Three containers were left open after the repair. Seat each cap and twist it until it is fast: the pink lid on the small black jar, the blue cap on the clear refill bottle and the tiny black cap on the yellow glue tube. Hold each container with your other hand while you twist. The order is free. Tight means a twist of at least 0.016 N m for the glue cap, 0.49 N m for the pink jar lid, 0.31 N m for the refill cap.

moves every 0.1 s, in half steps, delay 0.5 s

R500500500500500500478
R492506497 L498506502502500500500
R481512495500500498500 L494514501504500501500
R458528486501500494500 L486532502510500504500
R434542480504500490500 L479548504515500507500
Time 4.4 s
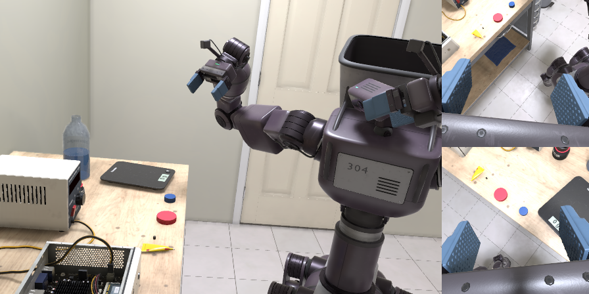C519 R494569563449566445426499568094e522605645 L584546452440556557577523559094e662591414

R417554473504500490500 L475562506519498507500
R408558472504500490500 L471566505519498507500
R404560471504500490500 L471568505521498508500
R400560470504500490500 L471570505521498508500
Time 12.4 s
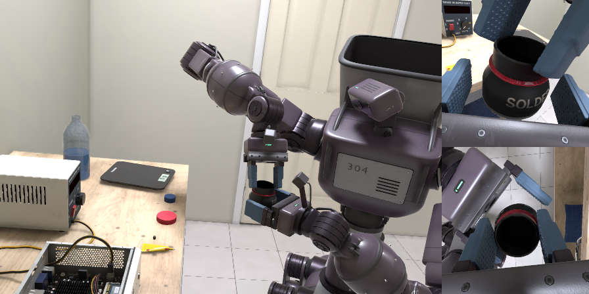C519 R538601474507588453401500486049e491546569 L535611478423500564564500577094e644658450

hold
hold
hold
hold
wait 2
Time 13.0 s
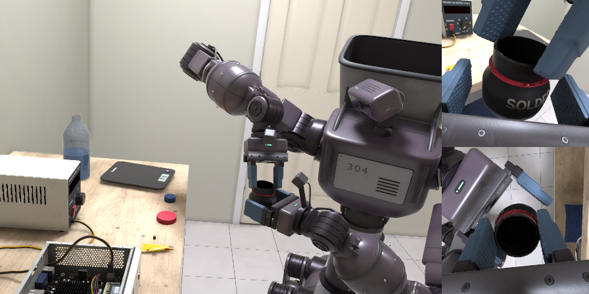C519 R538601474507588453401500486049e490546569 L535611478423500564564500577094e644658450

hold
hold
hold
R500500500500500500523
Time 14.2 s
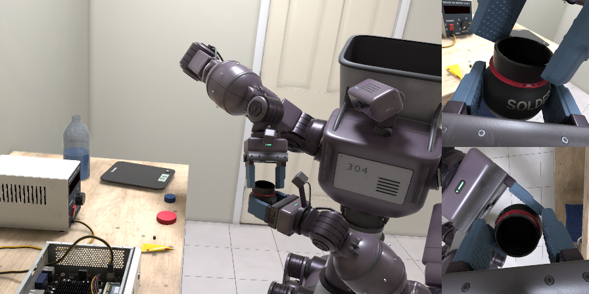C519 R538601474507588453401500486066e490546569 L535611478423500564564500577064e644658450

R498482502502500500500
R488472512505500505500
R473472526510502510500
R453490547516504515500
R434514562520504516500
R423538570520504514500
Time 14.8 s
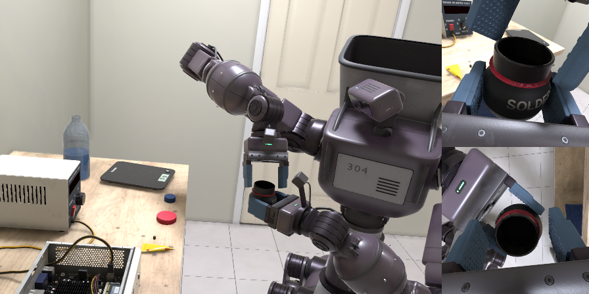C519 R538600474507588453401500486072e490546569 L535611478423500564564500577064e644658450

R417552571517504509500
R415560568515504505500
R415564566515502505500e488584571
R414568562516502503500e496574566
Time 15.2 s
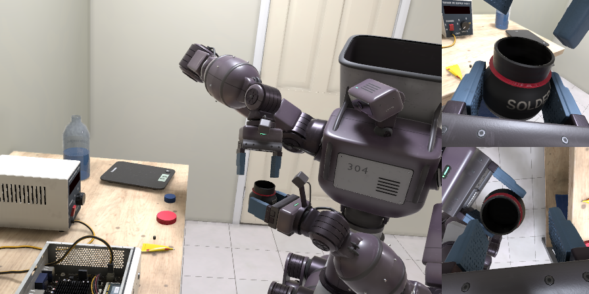C519 R531597480499592461401494487072e489548573 L535611478423500564564500577064e644658450

R414570560514502502500e505566564
R413572556514502500500e508558558
R414572552514500498500e510552548
R416574548517500497500e510534536
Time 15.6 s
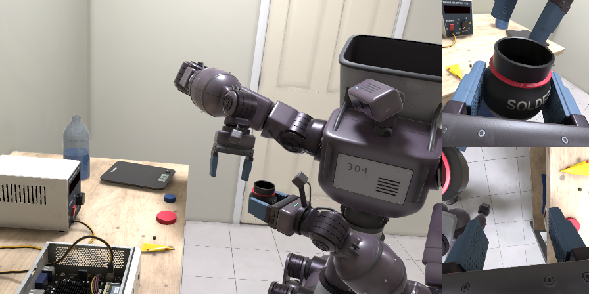C519 R515606494494596471401490489072e485563586 L535611478423500564564500577064e644658450

R419576545519500497500e506522523
R426576538519500495500e503502507
R440572530519498493500
R460556521516498493500
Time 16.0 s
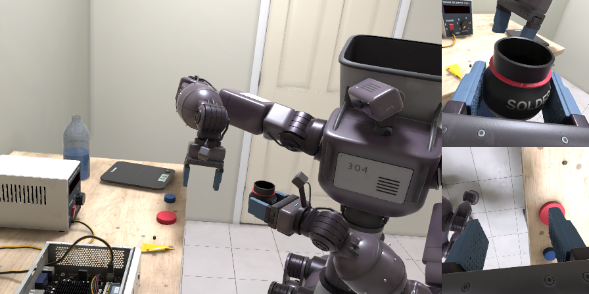C519 R498620505493598481401491488072e485577599 L535611478423500564564500577064e644658450

R480534511511498494500
R493516505
hold
hold
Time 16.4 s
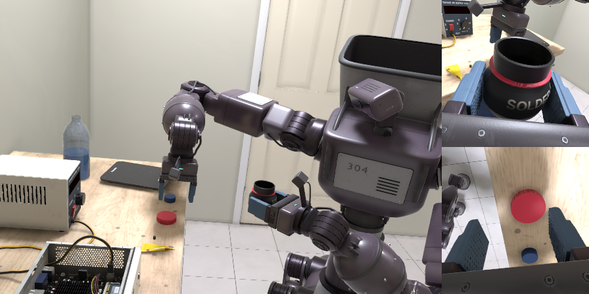C519 R482635514497600493401496487072e487582604 L535611478423500564564500577064e644657450

hold
L500500500
hold
R500504500
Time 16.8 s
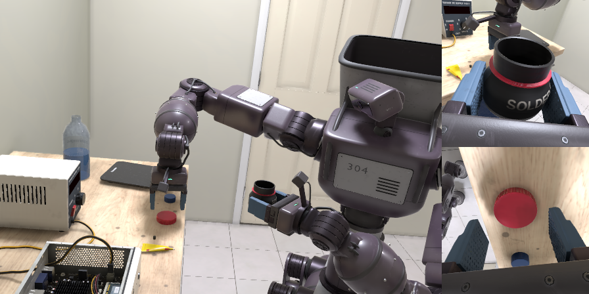C519 R478642516500600500401500486072e486579601 L535611478423500564564500577064e644658450

R500510498
R500520498
R500530498
R500532500
R500530502
R500524500
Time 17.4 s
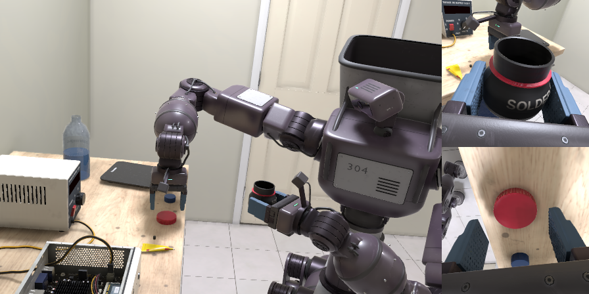C519 R478642516500600500401500486072e486579601 L535611478423500564564500577064e644658450

R500516500
R500508500
hold
hold
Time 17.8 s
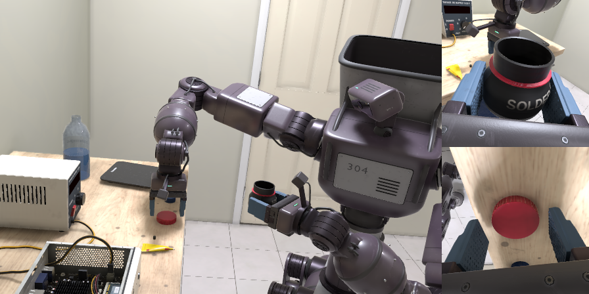C519 R478647515500600500401500486072e485578599 L535611478423500564564500577064e644658450

hold
R500500500500500500474
hold
hold
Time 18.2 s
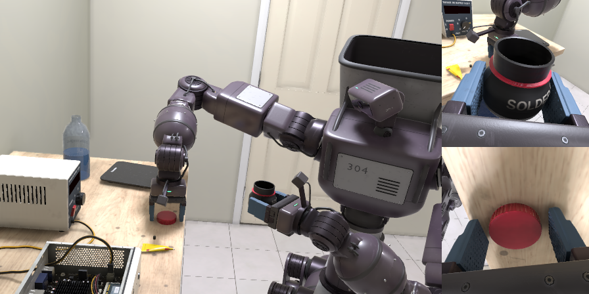C519 R478651516500600500401500486072e485577598 L535611478423500564564500577064e644658450

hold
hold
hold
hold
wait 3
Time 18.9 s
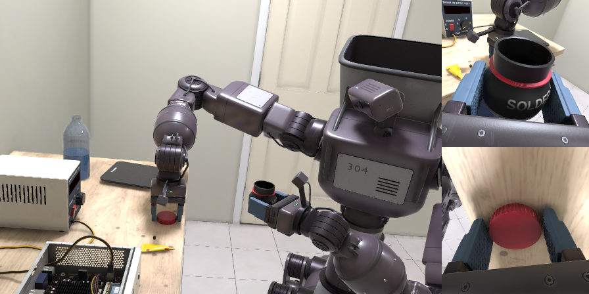C519 R478651516500600500401500486056e485577598 L535611478423500564564500577064e644658450

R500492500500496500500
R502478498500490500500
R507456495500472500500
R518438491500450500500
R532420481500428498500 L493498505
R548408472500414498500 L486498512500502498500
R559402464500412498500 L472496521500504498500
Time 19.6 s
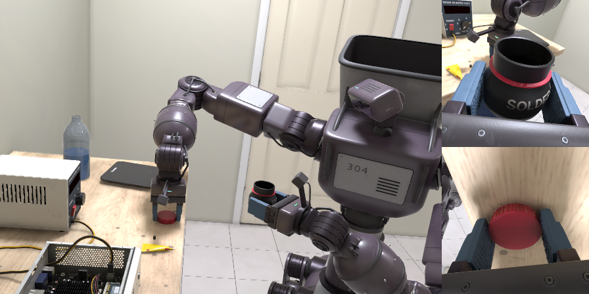C519 R478650516500600500401500484055e485577598 L535611478423500564564500577064e644658450

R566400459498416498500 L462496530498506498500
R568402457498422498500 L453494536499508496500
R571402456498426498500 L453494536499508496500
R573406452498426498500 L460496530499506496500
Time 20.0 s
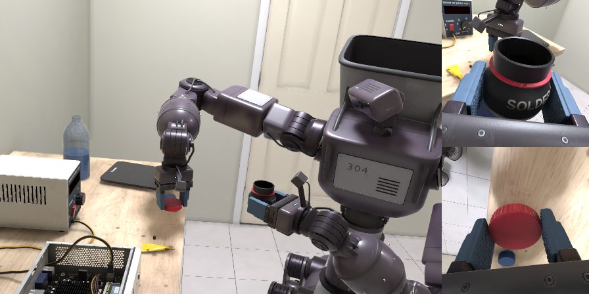C519 R483637513501600500414501449056e485579600 L535611478423500564564500577064e644658450

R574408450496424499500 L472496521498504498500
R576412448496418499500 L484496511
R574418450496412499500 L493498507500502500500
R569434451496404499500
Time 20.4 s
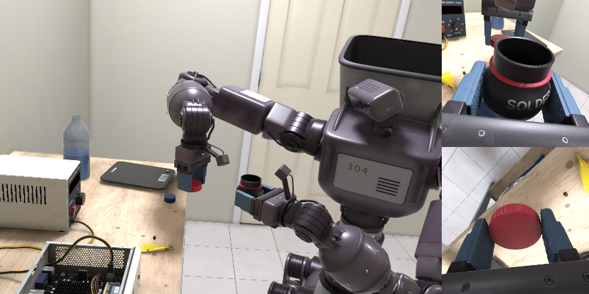C519 R496617505502600500456501410056e484572593 L527610484426502567567499574064e636654451

R560452458494402499500e519452451
R542482471494416499500e510476465
R523504482496434499500
R510516492496460499500
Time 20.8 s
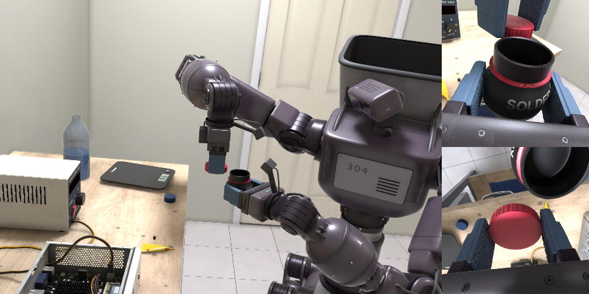C519 R511599495502600500509500400055e486557581 L521610488428504569569499572064e630651452

R505514497498482500500
R500510502
R500504502
hold
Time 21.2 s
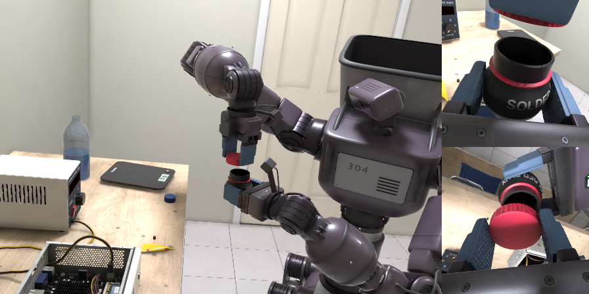C519 R522591488503600499565497424055e490546571 L521610489428504570570499572064e630650453

hold
hold
R500504498
R502510498502500498500
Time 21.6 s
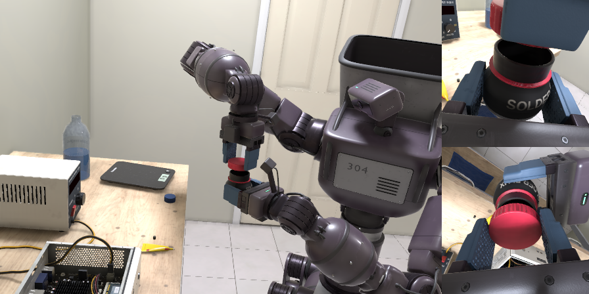C519 R522593487504600498574496433055e491546570 L521610489428504570570499572064e630651453

R504516499
R504520501
R502520500
R500520500
R500514498
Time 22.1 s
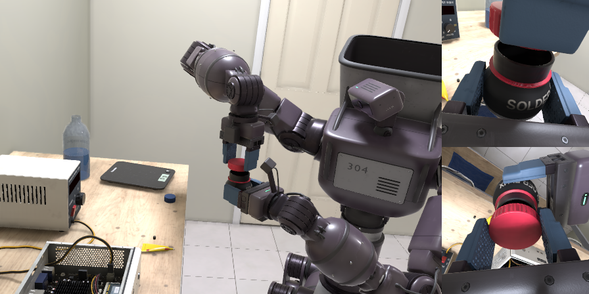C519 R523594487504600498574496433055e491546570 L521610489428504570570499572064e630650453

R500510500
hold
R500502500500500498500
R500502500
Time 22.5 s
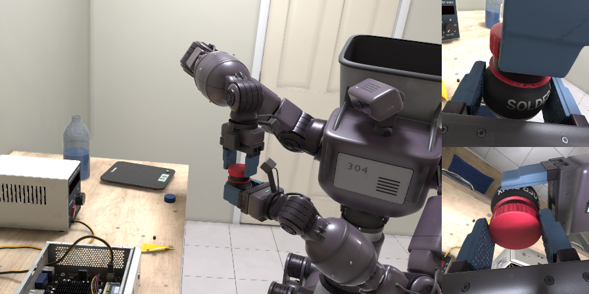C519 R523598487505600499574496433055e491546569 L521610489428504570570499572064e630651453

hold
hold
R500502500502526498500
R500502500502558498500
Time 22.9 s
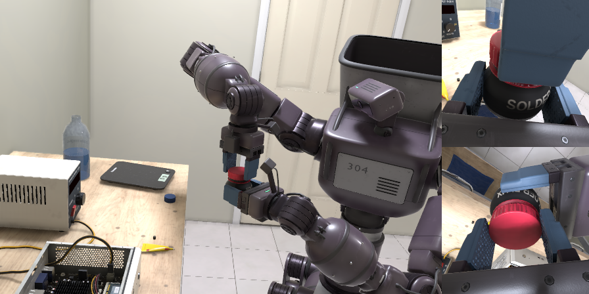C519 R523599487505600499574496433055e490546569 L521610488428504570570498572064e630650452

R500502500505590497500
R500502500505608497500
R500504500505618497500
R502504500507622497500e502498502
R502502500507622497500
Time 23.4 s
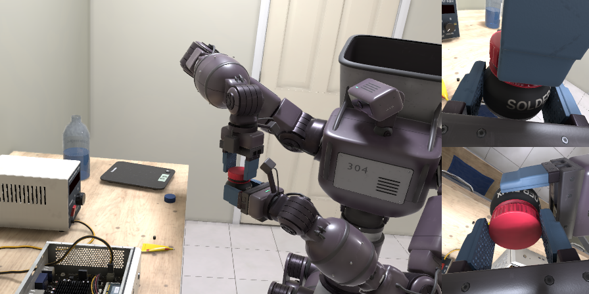C519 R523599487505600500571496429055e491546568 L521610488428504570570498572064e630650452

R500502500507622497500
R500502500505620497500
R502502502505620497500
R502502500507620497500e504492501
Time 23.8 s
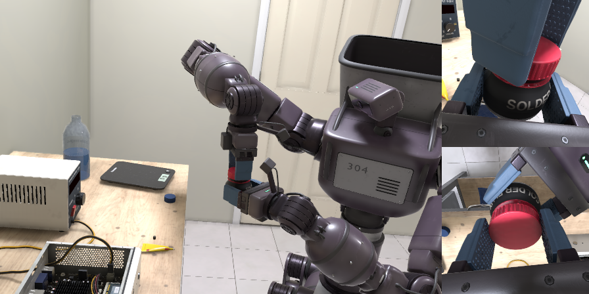C519 R523599487505600499510498400055e491544569 L521610488428504570570498572064e630650452

R502502500507622497500
R502502500507622497500
R502502500507620497500 L500500500
R502502498507620497500
